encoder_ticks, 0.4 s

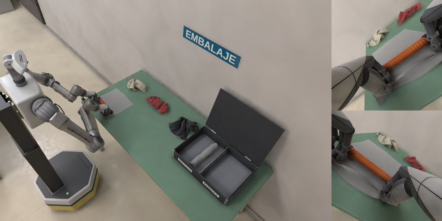R joints 22 32 -64 119 -3 -87 76, 495 -97 17, 1 0 -100, 100 -4 1, 0, tips 17 40 135, 26 53 135, 7 57 136, -11 57 132. L joints 29 36 -71 118 1 -83 81, 504 86 17, 0 0 -100, -100 4 0, 5, tips 16 -38 135, 25 -61 135, 6 -57 136, -12 -53 131. Torso joints 793. Base. Camera -89 -1423 1603, 47 47 -75, 73 -69 2
2298,2410,1317,3398,2010,1054,2916,0,17,40,135,26,53,135,7,57,136,-11,57,132,2382,2455,1234,3392,2065,1101,2970,5,16,-38,135,25,-61,135,6,-57,136,-12,-53,131,793,0,0,2048

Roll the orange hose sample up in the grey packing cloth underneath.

2296,2410,1314,3393,2007,1059,2918,0,20,67,124,22,40,129,6,48,132,-11,52,132,2380,2455,1233,3388,2061,1106,2971,0,17,-44,135,25,-52,135,7,-53,135,-12,-51,131,792,0,0,2048
